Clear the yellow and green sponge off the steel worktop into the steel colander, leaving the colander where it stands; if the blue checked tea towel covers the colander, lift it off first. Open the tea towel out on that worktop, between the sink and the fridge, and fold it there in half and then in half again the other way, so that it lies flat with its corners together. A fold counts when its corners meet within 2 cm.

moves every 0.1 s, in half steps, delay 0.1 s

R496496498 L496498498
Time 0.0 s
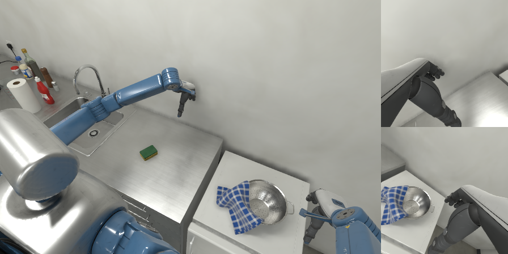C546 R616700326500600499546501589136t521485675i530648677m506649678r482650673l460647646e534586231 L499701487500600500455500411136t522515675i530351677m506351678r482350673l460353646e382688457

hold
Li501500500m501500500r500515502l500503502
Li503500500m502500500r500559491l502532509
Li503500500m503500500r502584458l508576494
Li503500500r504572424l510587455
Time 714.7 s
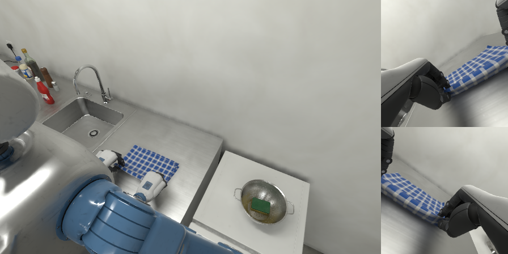C546 R461764393521588542540453579000t521551676i534570678m506571677r485561579l469559572e536712291 L406763424522588541460547421000t520448676i534428677m507428679r486439579l469441572e284682417

hold
R502498500
hold
hold
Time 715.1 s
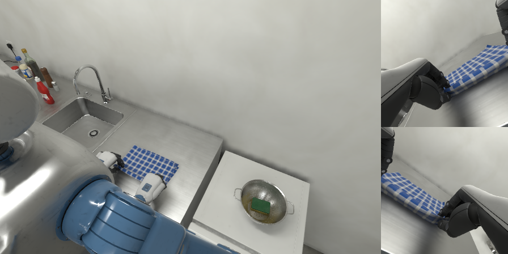C546 R461765393521588542540453579000t521551676i534570678m506571677r485561579l469559572e536712290 L405764424522588542460547422000t520448676i534428677m507428679r486439579l469441572e284683417

R502496496t504532487m501486492 L498496498
R502496496498500500500t503521492i497494497m501496496r500499502l501499502 L498496496498500500500t504478492i498504498m501507494r500501502l501501502
R502496496t501500499i500514501m502514500r500498505l501499505 L498496496t502501498i500486501m502488499r500501506l501501505
R500496496498500502500t500484501i500526500m501527501r500497512l502496508 L498496498498500502500t501517501i501477502m501473501r500505510l502504509
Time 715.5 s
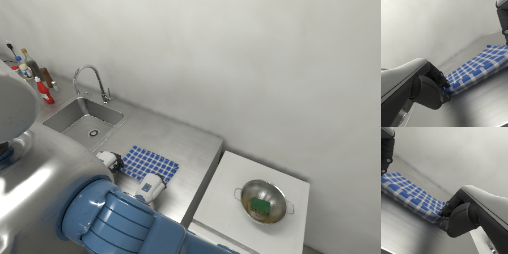C546 R461765392521589541540454579000t522551676i533572679m508573677r486560581l469559573e536712290 L405763423522588541460547421000t520447676i534426677m509427678r486440581l469441573e283682417

R500496496t499480501i500524500m501525501r500498507l501497509 L498496496t501522501i499481500m500476500r500503511l501503509
R500494496498500500500i500517499m500517501 L500494494498500502500i500484500m500483500
R500496494498500500500t500494500i500507499m500505500r500500503e502498508 L500494494t500507500i500493499m500495499r500500503
R498496494l500500502 L500494496498500500500t500501500i501496500m500499500r500500502l500500502
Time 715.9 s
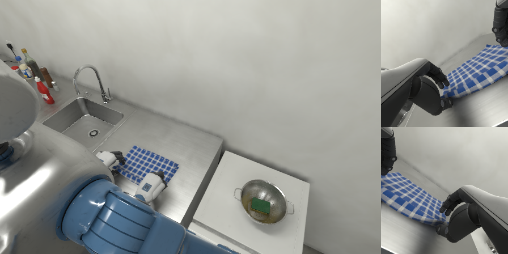C546 R461764392521589540540455580044t521534676i533598678m509600678r486558589l470555583e536712290 L405763423521589540459545421044t522467676i533403678m509400678r486443592l470445583e283682417

R498496496498500502500i500501500m500499500r500500503 L498496496t500499500
R498496496r500500503 L498496496498500502500
R500496494498500500500 L500496494
R500496494498500500500 L500496494
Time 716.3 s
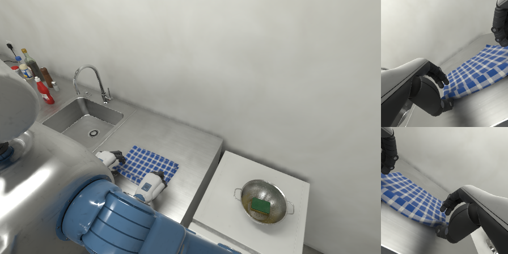C546 R460764391520590539541456580045t521533676i534599678m509600678r486557593l469555584e536712290 L404762422520590539459544420045t522467676i534401678m509400678r486443594l470445585e283681417

R498496494498500502500 L500496494498500500500
R498496494498500502500 L498496492
R495496488494500502500 L495496488494500502500
R493498482488500505500 L493498484490500506500
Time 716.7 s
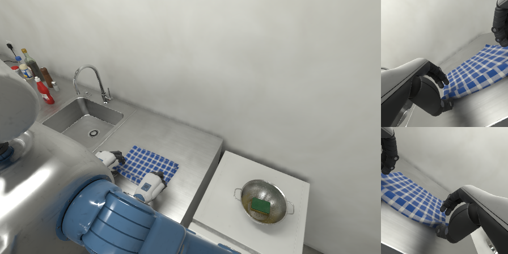C546 R460763390519591538541458581045t521533676i534599678m509599678r486557594l469555585e536712290 L404762422520590538459543419045t522466676i534401678m509400678r486443594l470445585e282681417

R489500477484500509500 L493498482488500507500e502490510
R489498473484500509500 L491498478486500507500
R489498473482500509500 L491498476484500509500
R489492477480500511500e504496510 L489498478484500509500
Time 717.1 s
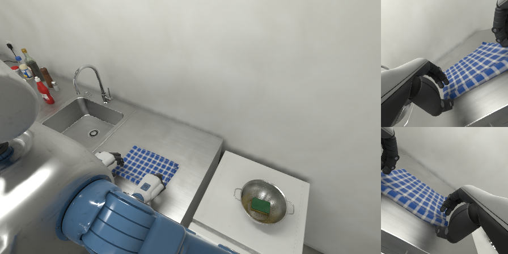C546 R458763386514595528543468585045t521533676i534599678m509599678r486557594l469555585e536712289 L402762418516594530457534416045t522466676i534401678m509400678r486443594l470445585e282679418

R493474486478500511500 L491490480484500509500
R502454498478500511500 L493480486482500511500
R510444510477500511500 L500464496480500511500
R521444519478500511500e518484543 L504452506480500509500
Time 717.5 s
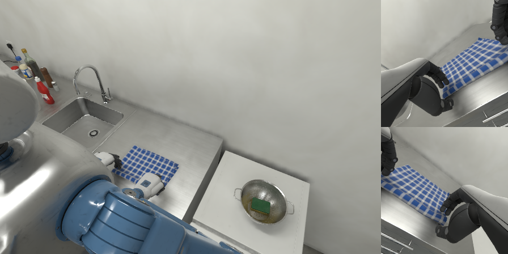C546 R456759382507599514545485588045t521533676i533599678m509599678r486557594l469555585e537711292 L400761413509598518456521413045t522466676i534401678m509400678r486443594l470445585e281676420

R539456528486500507500e532472535 L511448516482500509500
R560472537 L517452523484500509500
R572484541498500500500 L530462533488500507500
R574490541 L540472544e532488535
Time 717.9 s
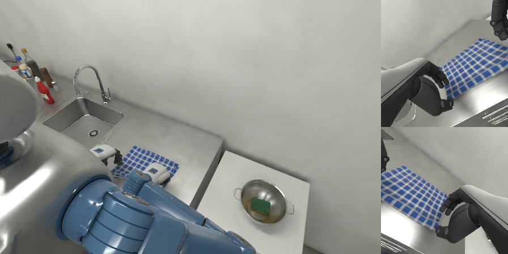C546 R463750388502600503545497589045t521533676i533599678m509599678r486557594l469555585e543706298 L401751416503600505455506411045t522466676i534401678m509400678r486443594l470445585e282670425

R574494541 L545482552e536492534
R574494543 L545488554e535496528
R572494543 L545492554e535500526
R572492541 L545490554
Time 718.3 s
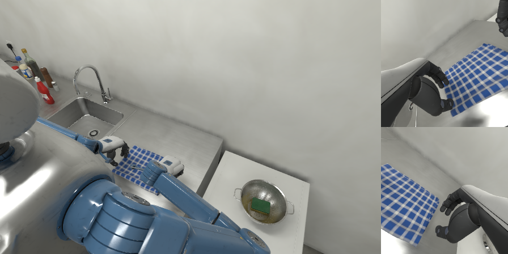C546 R479749397501600502545498589045t521533676i533599678m509599678r486557594l469555585e552697297 L410747426501600502455503411045t522466676i534401678m509400678r486443594l470445585e288668432

R570494539e532462496 L542492550
R566494537502500500500 L538490546
R553494529 L528492535
R537496520 L519494523
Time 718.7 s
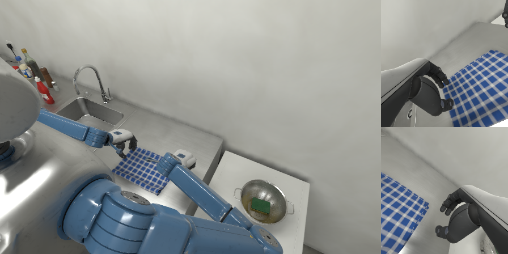C546 R496749408501600502545498589045t521533676i533599678m509599678r486557594l469555585e559688296 L420746439501600502455503411045t522466676i534401678m509400678r486443594l470445585e296668437

R518496507 L508496510
L500498502500500500500
L498498498
hold
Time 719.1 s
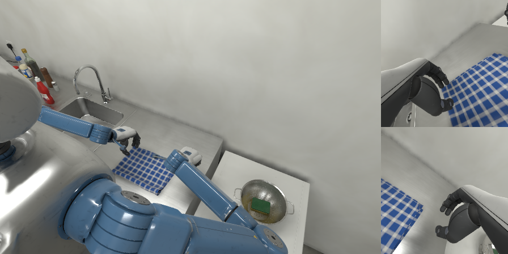C546 R499748410501600502545498589045t521533676i533599678m509599678r486557594l469555585e560687296 L422746441501600502455502411045t522466676i534401678m509400678r486443594l470445585e297668438

hold
hold
R498498500
L498500498
hold
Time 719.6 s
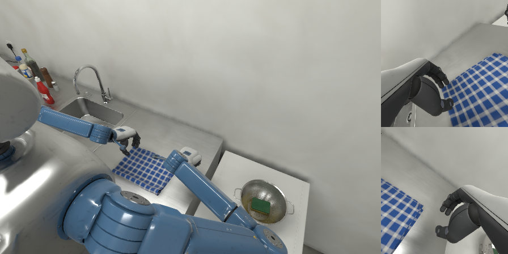C546 R499748410501600502545497589045t521533676i533599678m509599678r486557594l469555585e560688296 L422746442501600502455502411045t522466676i534401678m509400678r486443594l470445585e297668438

hold
hold
Rt506503501i501506501m500501500
Rt540522497i503534500m500519505r500498506l501500502
Rt567550479i504572486m500559503r498512548l500500520
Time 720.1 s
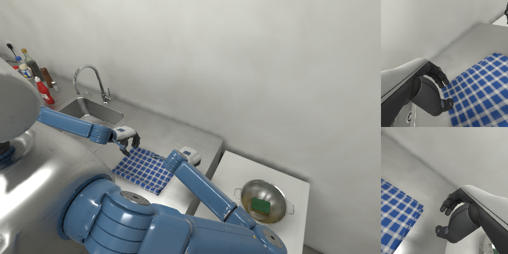C546 R499748410501600503545497589045t523534677i534600678m509599678r486557594l469555585e560688296 L421746442501600502455503411045t522466676i534401678m509400678r486443594l470445585e297668438

Rt566575455i503585468m499585489r492572576l489532557
Rt528585439i501561467m497593464r490635545l475591552
Rt492568447i500529478r492627502l474609519
Rt481538470i500512488r497572474l482580485
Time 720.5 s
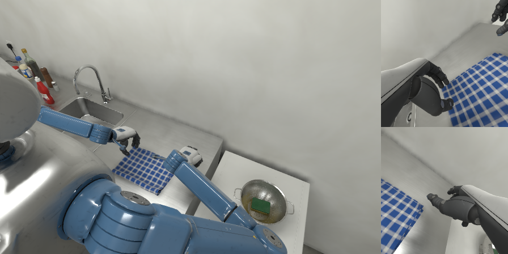C546 R499748410501600503545497589059t601608635i538689652m508688669r479625672l460587643e560688296 L421746442501600502455503411045t522466676i534401678m509400678r486443594l470445585e297668438

Rt488511493i498501500m499504496r500519486l495529484
Rt498490509i490469524m499468522r500492506
Rt492470518i486422540m499400527r503431524l504471516
Rt477451517i490386530m502359480r508374492l515419511
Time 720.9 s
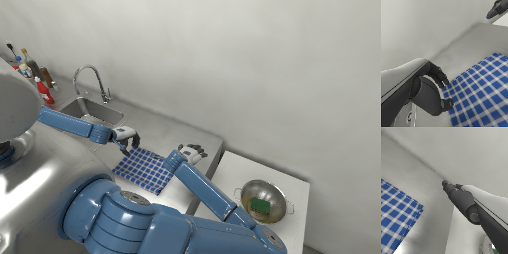C546 R499748410501600503545497589036t583643610i534692650m506708655r476695649l442665630e560688296 L421746442501600502455503411045t522466676i534401678m509400678r486443594l470445585e297668438

Rt459438502i497401508m503387439r509381445l524395469
Rt460448491i501444495m504448438r506434425l518425443
Rt472466492i501480495r502484451l512473449
Rt488487495i500494498l505497481
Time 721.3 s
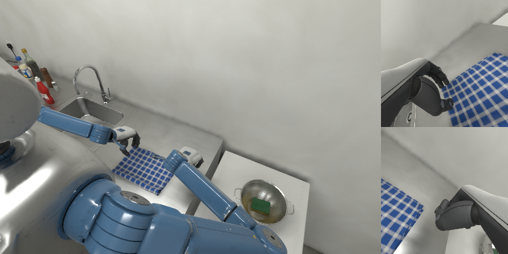C546 R499748410501600502545497589000t545579621i524572678m508563618r485559611l464557609e560688296 L421746442501600502455503411045t522466676i534401678m509400678r486443594l470445585e297668438

Rt495496496i500497499m500499497l502500492
R492502504t497497497i500499500m500499497
R477510513t497498498i500499500m500499497
R459518524i500499500m500501496
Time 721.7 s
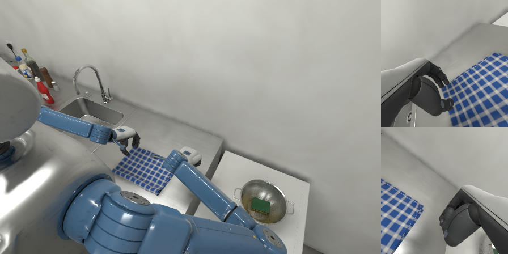C546 R498748410501600503545497589000t532564615i525567676m508561610r485557594l468555586e559688297 L421746442501600502455503411045t522466676i534401678m509400678r486443594l470445585e297668438

R444524535i500501500e463538556
R436530539i500501500e457540562
R434532541500500500500
R444530535
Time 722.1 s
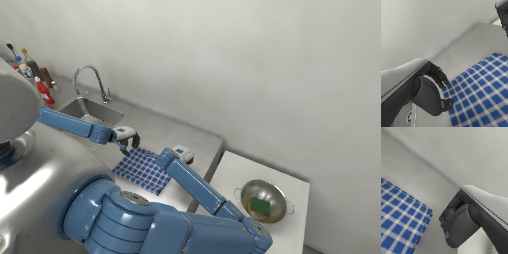C546 R488754417501600502545497589000t530563614i525566676m508562606r485557594l468555585e552696307 L421746442501600502455503411045t522466676i534401678m509400678r486443594l470445585e297668438

R459528524
R475530513
R484534509
R490532506e488508507
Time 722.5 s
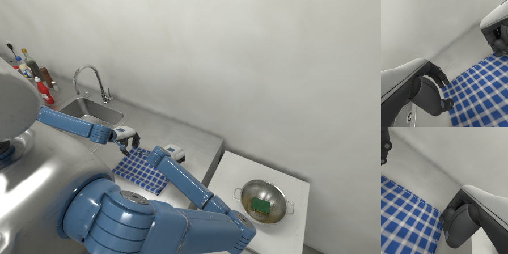C546 R478762424501600502545498589000t530562614i525565676m508562606r485557594l468555585e542703314 L421746442501600502455503411045t522466676i534401678m509400678r486443594l470445585e297668438

R496528504e494504504
R504518504
R512510501
R518500503
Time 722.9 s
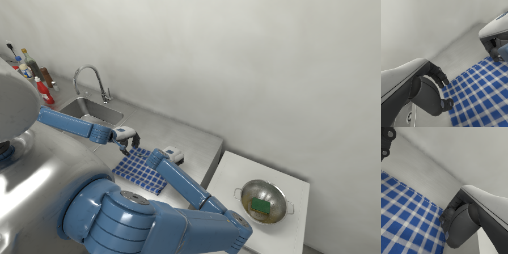C546 R477768425501600502545498589000t530562614i525565676m508562606r485557594l468555585e541704315 L421746442501600502455503411045t522466676i534401678m509400678r486443594l470445585e297668437

R520498503
R520498503
R520500503
R520500503
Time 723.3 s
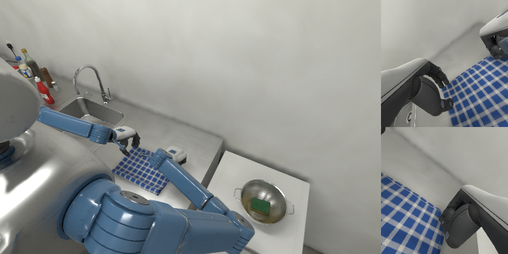C546 R481768426501600502545498589000t530562614i525565676m508562606r485557594l468555585e543703314 L421746442501600502455503411045t522466676i534401678m509400678r486443594l470445585e297668438

R520500503
R516500503
R514502501
R510506500
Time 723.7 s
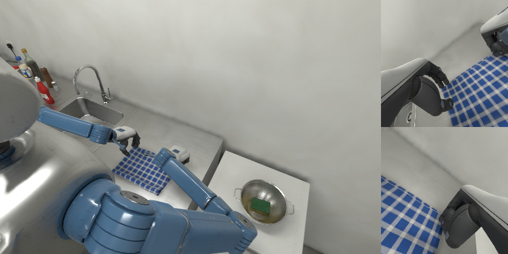C546 R485768427501600502545498589000t530562614i525565676m508562606r485557594l468555585e545701313 L421746442501600502455503411045t522466676i534401678m509400678r486443594l470445585e297668438

R506510498
R502508498
hold
hold
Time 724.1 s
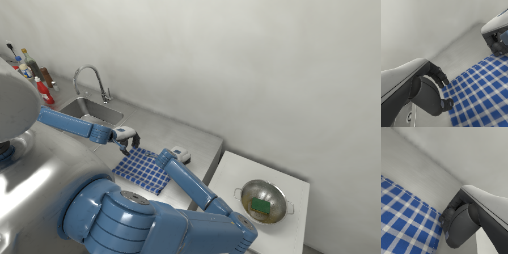C546 R486770428501600502545498589000t530562614i525565676m508562606r485557594l468555585e545702312 L421746442501600502455503411045t522466676i534401678m509400678r486443594l470445585e297668438

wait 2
Ri499504501
hold
Ri499505502
hold
Ri499506502
Ri499506502
R502494496
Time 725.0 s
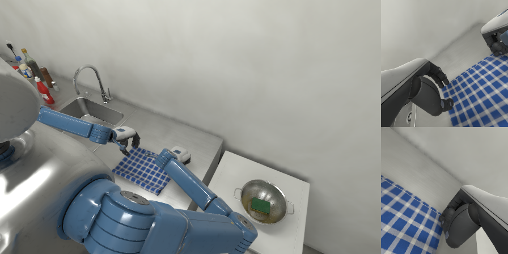C546 R486770428501600502545497589000t530563614i524567677m508562606r485557594l468555585e545702312 L421746442501600502455503411045t522466676i534401678m509400678r486443594l470445585e297668437

R502482496
R500472498e508490510
R500464498i500498499e511486512
R502464490i501497499e512488505
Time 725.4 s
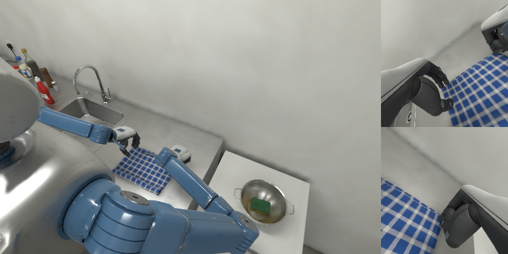C546 R486766428501600503545497589000t530563614i524572678m508562606r485557594l468555585e546701313 L421746442501600502455502411045t522466676i534401678m509400678r486443594l470445585e297668438

R505464482i500497499e514488495
R507468470e517486485
R512470459i500499500
R512476457
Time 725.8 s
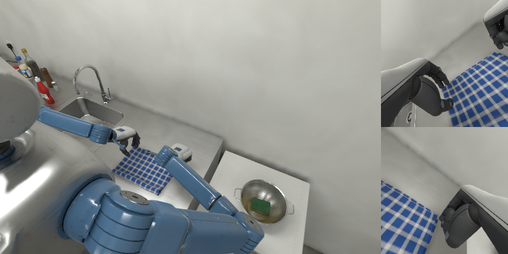C546 R488759422501600503545497589000t530563614i524569677m508562606r485557594l468555585e550697309 L421746442501600502455503411045t522466676i534401678m509400678r486443594l470445585e297668438

R510480465
R507488478
R503494488
hold
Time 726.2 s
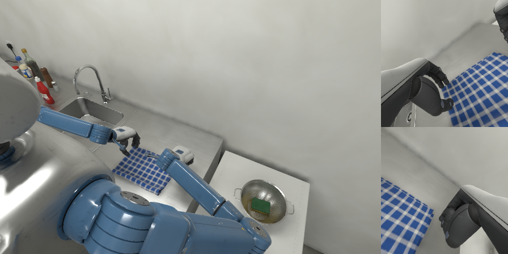C546 R490756417501600503545497589000t530563614i525567677m508562606r485557594l468555585e553695305 L421746441501600502455503411045t522466676i534401678m509400678r486443594l470445585e297668437

hold
hold
Rt500500503i499505502
Rt499498525i497524506
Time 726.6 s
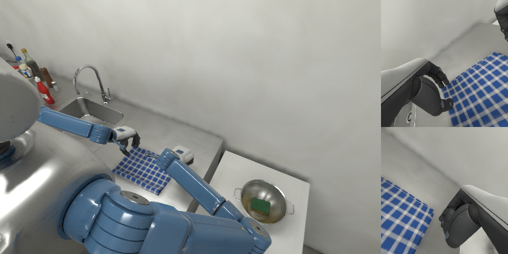C546 R490756417501600502545497589000t530563614i524567677m508562606r485557594l468555585e553695305 L421746442501600502455503411045t522466676i534401678m509400678r486443594l470445585e297668438

Rt496474554i497544506
Rt493442558i495568499l501500500 L500498498
Rt493427535i498551496
Rt497450510i501532495l502500500
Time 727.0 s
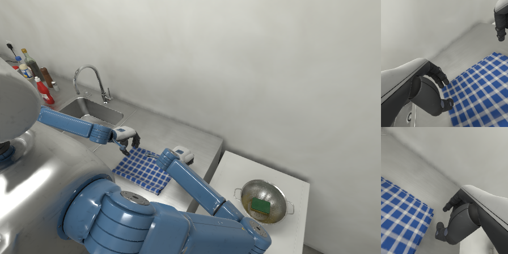C546 R490756417501600502545497589047t524525675i520624682m509562606r485557594l469555585e553695305 L421746442501600502455503411045t522466676i534401678m509400678r486443594l470445585e297668438

Rt499476498i502516496l501500500
Rt499491498
Ri500507498
hold
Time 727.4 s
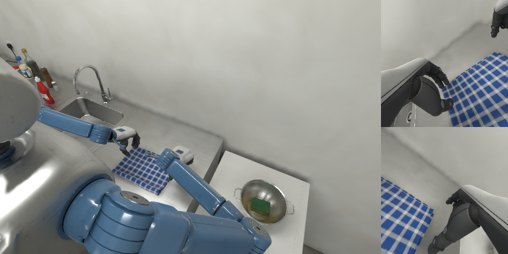C546 R490756417501600502545497589097t522486676i521647677m508562606r485557594l469555585e553695305 L421746442501600502455503411045t522466676i534401678m509400678r486443594l470445585e297668438

hold
R496500502500506500500t500505501i500496501 L496498500
R492502504500514500500t500509502i500492502 L494498502
R488502507500520500500t500511501i500490501 L490498504
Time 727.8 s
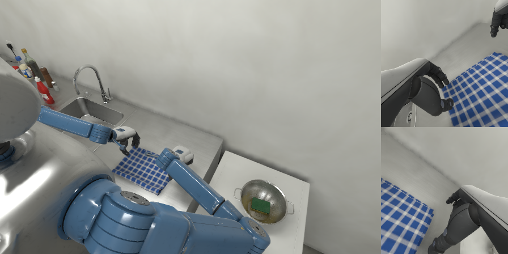C546 R489756417501600502548498588095t521487676i521646677m508562606r485557594l469555585e552696306 L421746442501600502455503411045t522466676i534401678m509400678r486443594l470445585e297668437

R486502509500524500500t500511500i500490500 L488498507
R484502509500526500500t500510500i500490500 L486498509
R484502509500526500500t500510500i500490500e462526538 L486498509
R486502511500526500500t500510500i500490500 L486498507
